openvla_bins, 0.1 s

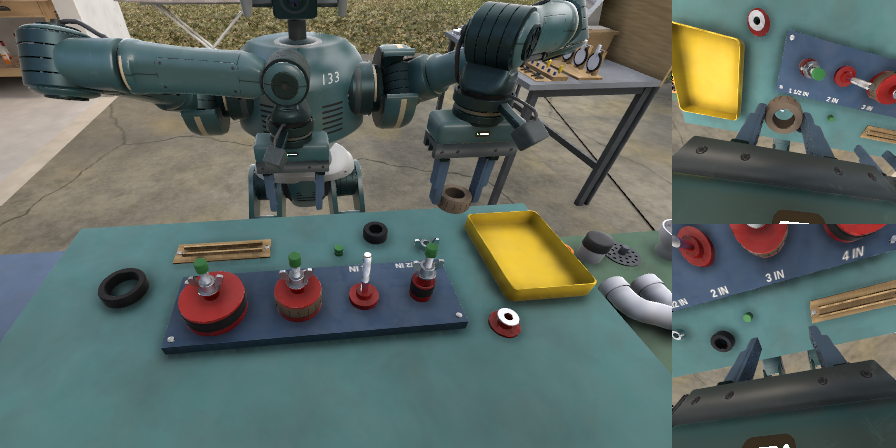R -69 -38 592, -1 76 65, -100 5 -7, 67. L 177 -45 506, -1 76 65, -100 6 -8, 49. Base. Camera 473, 1 -76 -65

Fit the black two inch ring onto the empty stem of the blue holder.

145 130 135 128 128 128 156 145 122 135 128 128 128 90 128 128 128
